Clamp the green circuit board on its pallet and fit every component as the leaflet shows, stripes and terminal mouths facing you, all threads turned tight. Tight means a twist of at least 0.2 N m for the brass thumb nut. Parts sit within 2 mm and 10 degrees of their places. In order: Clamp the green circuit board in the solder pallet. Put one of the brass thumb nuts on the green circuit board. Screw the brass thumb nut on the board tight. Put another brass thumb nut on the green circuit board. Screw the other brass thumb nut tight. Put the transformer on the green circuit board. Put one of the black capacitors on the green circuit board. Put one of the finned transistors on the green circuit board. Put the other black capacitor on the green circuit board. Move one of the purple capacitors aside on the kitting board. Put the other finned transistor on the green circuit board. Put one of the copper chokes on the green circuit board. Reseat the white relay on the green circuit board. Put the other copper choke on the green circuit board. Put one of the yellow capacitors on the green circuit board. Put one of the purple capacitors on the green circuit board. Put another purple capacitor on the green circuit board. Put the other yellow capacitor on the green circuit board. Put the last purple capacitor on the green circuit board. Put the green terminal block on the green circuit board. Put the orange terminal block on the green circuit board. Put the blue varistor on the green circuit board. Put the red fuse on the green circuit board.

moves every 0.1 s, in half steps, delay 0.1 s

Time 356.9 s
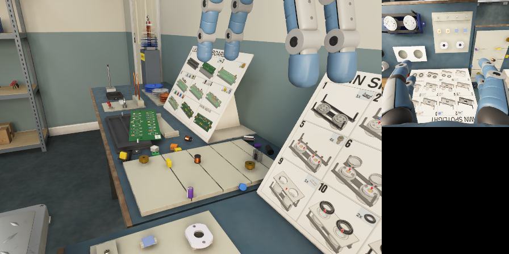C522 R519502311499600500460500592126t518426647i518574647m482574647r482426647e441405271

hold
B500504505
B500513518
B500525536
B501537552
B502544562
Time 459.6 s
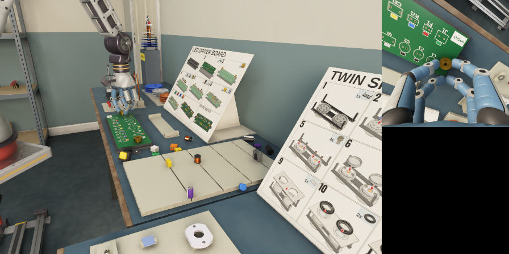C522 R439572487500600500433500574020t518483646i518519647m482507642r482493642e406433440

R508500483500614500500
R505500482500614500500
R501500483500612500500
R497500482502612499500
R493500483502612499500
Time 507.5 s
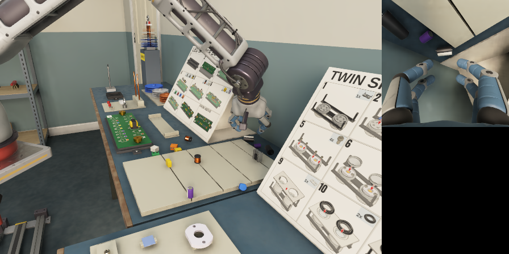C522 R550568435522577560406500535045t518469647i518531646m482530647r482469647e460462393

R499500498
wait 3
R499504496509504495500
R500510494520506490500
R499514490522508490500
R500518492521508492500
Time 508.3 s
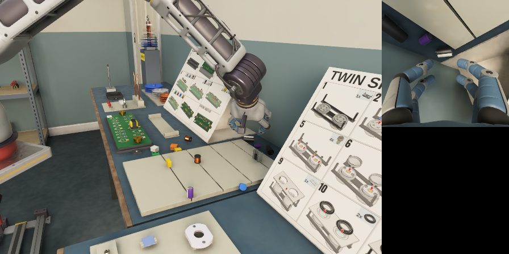C522 R550568434526572565407500537045t518469647i518531646m482530647r482469647e461463392

R501518496
R501522498
R499518502
R500514500
R500508500
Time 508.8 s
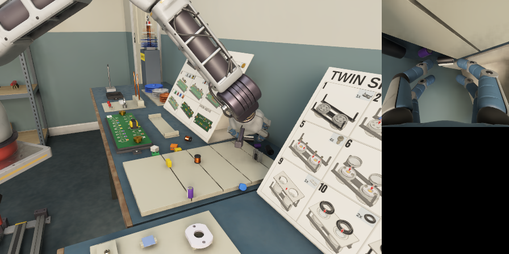C522 R550573433531565570409500541045t518469647i518531646m482530647r482469647e463466389

hold
R500502500
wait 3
Rt500503500i500497500m500496500r500504500
Rt500507500i500493500m500493500r500507500
Rt500510500i500490500r500510500
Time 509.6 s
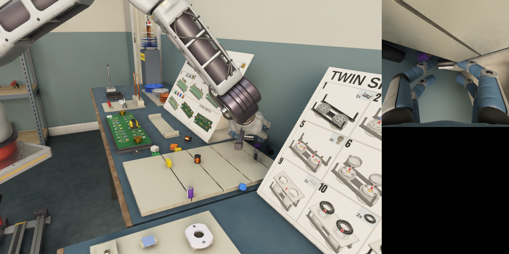C522 R550574433531565570409500541042t518471647i518529646m482529647r482471647e463467389

Rt500505500i500495500m500495500r500505500
Rt500505500i500495500m500495500r500505500
Rt500503499i500495499m500495499r500504499
Rt500509497i500487496m500488496r500512496
Rt500514494i500479492m500482492r500518492
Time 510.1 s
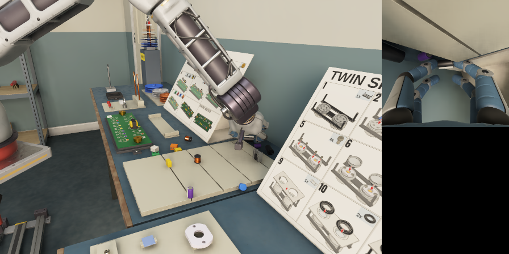C522 R550574433531565570409500541029t518478647i518523647m482520646r482481646e463467389

Rt500510497i500485495m500490496r500510496
Rt500505498i500491497m500502501r500498501
Rm500507503
hold
Rm500502501
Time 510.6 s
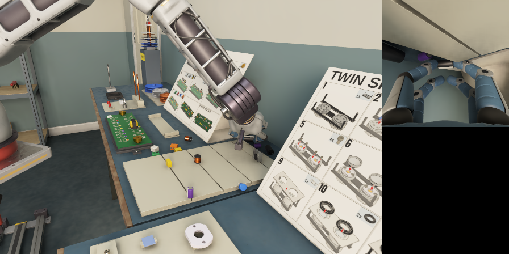C522 R550574433531565570409500541028t518478646i518522646m482512643r482489643e463467389

R500488500
R500466500
R494446487
R484434467500502500500
R472444439500506500500
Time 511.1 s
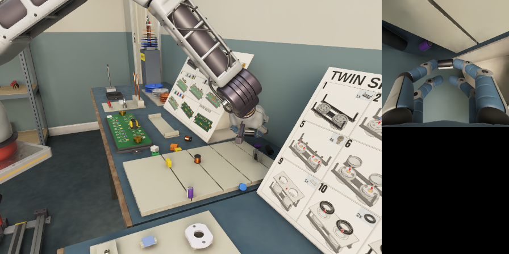C522 R549566431531565570409500541028t518478646i518522646m482514644r482487644e459460388

R463466413500512500500
R456488398500516500500
R452498397500518500500
R451502429500518500500
R451502481500516500500
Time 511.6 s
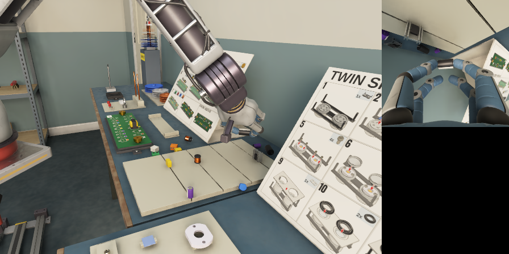C522 R539560407540564565415500552028t518478646i518522646m482514644r482487644e449449376

R460514522500512500500t500507498i500490497m500499499r500501499
R474530534t500506499i500491498m500500499r500499500
R489540528499504502500
R498538515m500501500
R499528504
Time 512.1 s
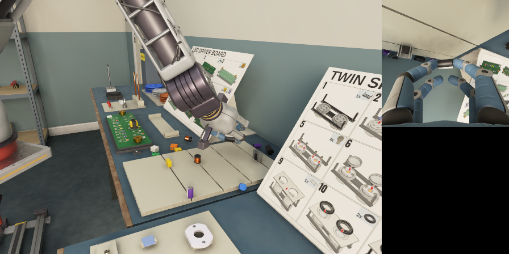C522 R532566412545565561419500559028t518478647i518522646m482514643r482487644e449449380

R500514500
hold
hold
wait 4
R500502500
R500506500
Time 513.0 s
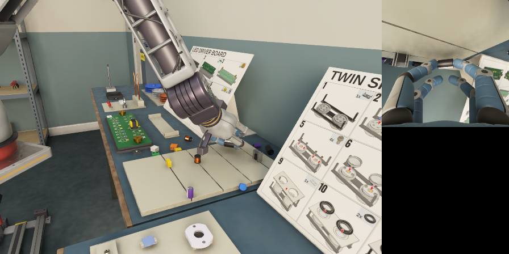C522 R532569412545565561419500559028t518478647i518522646m482514643r482487644e450450380

R501510502
R501512502
R500510500
R499508498
R500508500
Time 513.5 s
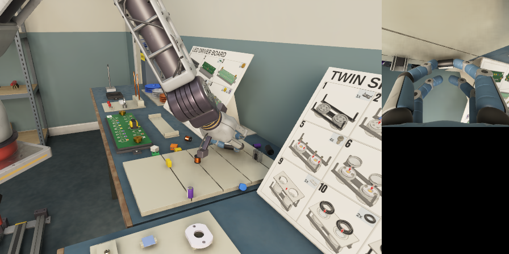C522 R532571412545565561419500559028t518478647i518522646m482514643r482487644e452451380

R500508500
R500500500t500507498i500490497m500498500r500502500
Ri500489497
Rt500510497i500487496m500496499r500505499
hold
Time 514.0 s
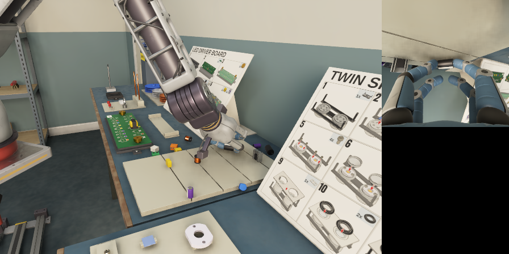C522 R532572412545565561419500559028t518478647i518522646m482512643r482488644e452451380

Rm500498500
hold
Rt500506498i500491498r500499500
Rt500501500i500498500r500499500
Rt500499500i500501500m500501500
Rr500499500
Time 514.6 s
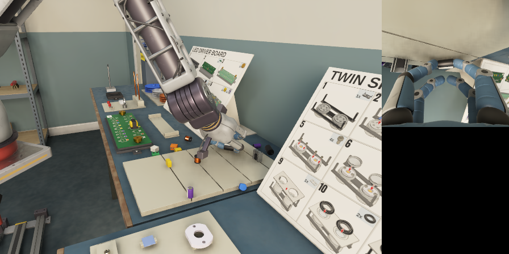C522 R532571412545565561419500559029t518478647i518523647m482510643r482491643e452451380

Rt500499500i500501500m500502500r500498501
Ri500501500m500502500
Rt500496500i500504500m500505500r500496501
Rt500494500i500508500m500511502r500488502
Rt500496500i500509500m500512503r500486502
Rm500511503r500488502
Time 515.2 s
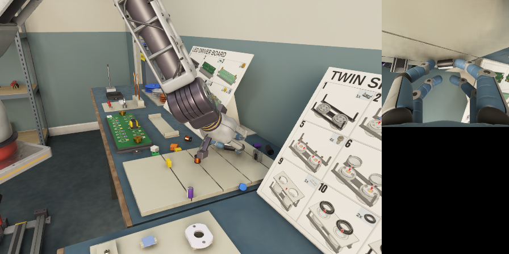C522 R532571412545565561419500559042t518472647i518529646m482520645r482480645e452451380

Ri500505500r500493501
Rt500501500m500504501r500496501
R500498500
R500492500i500501500
R500484500i500498500m500501500r500499500
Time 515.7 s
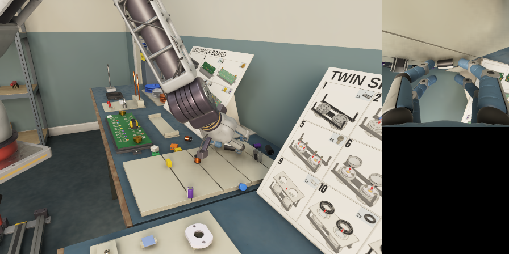C522 R532571412545565561419500559045t518472647i518534646m482527647r482473647e451451380

R500474500i500496500
R500472500i500495500
R500482500i500496500
hold
hold
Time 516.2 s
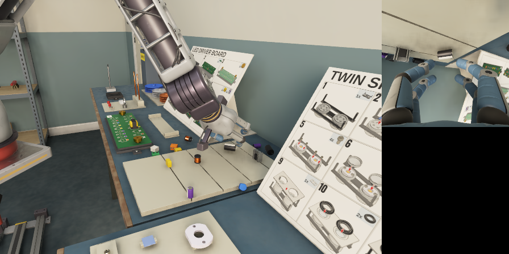C522 R532566412545565561419500559040t518472647i518529646m482528647r482472647e449448380

R500486500496494495500t500503500i500498500m500497500r500502500
R501474498490484488500t500504500i500495500m500496500r500504500
R503474495481470478500t500501500i500499500m500499500r500501500
R506484492472458468500t500505499i500494499m500493499r500507499
R509490493469448463500t500501500i500499500m500499500r500501500
R509490493466444462500t500503499i500497499m500496499r500503499
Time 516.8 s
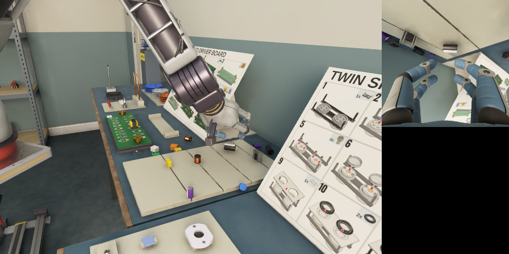C522 R532562411543566562411519541033t518476647i518525646m482524647r482475646e447446380

R509490495466442460500t500499500i500500501m500501500r500499500
R508490498466442460500
R508492500466442462500r500499501
R508490500466440462500
R507490502468440461500
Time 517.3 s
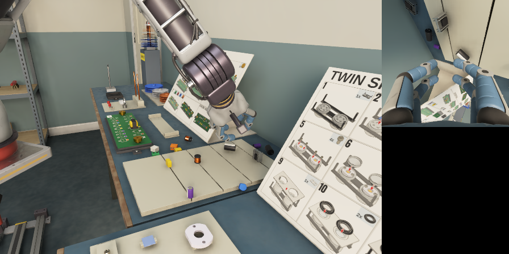C522 R534559410534572561422557475031t518477646i518524647m482523646r482477646e447447380

R505490503469440463500
R504490505469438465500
R504490505469438465500
R502492508469438465500
R500492508470436467500
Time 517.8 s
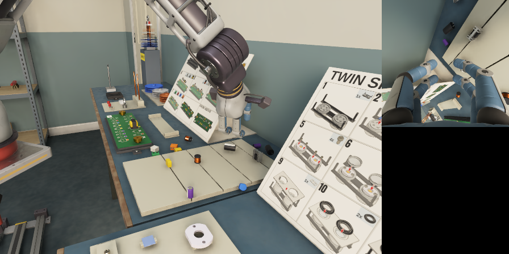C522 R535557411525578557473562426031t518477646i518524647m482523646r482477647e447446383

R499494511472434468500
R496496509472434468500
R495496512473434470500
R495496512473432472500
R493498510474432474500
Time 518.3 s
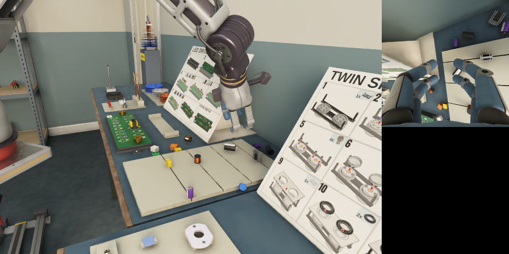C522 R534555413517586549539540417031t518477646i518524647m482523646r482477647e447446387

R493500510474432474500
R490502509474430476500
R490504507475430478500
R490504507476428480500
R490504507476428482500
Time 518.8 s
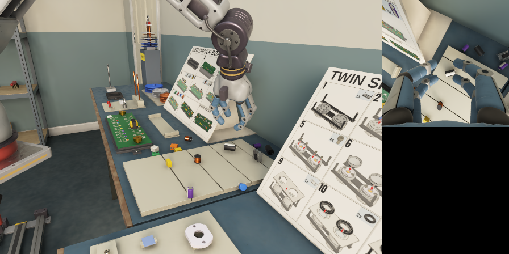C522 R532556415509593536588509454031t518477646i518524647m482523646r482477647e447445391

R487506506477428484500
R487506504477428486500
R488506501476426488500
R488508501476426490500
R489510499477426492500
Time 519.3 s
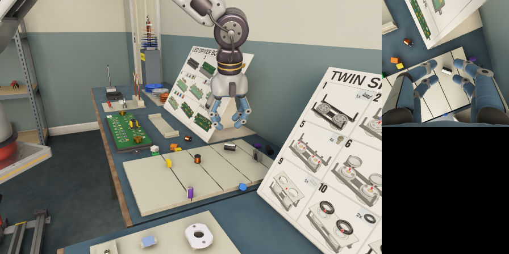C522 R528557416504597522599493513031t518477646i518524647m482523646r482477647e447445396

R489510499480426495500
R491508498480432497500
R491510496483438499500
R493516496485450498500
R495524495489466499500
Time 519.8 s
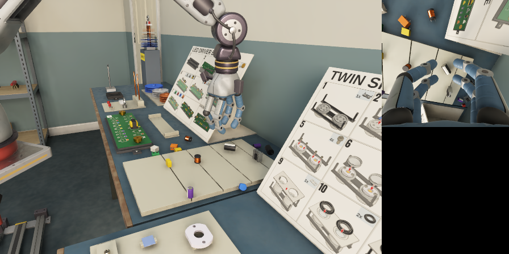C522 R525560415500600504567497574031t518477646i518524647m482523646r482477647e447446401

R498530499494482500500
R500534500
R500522500
hold
hold
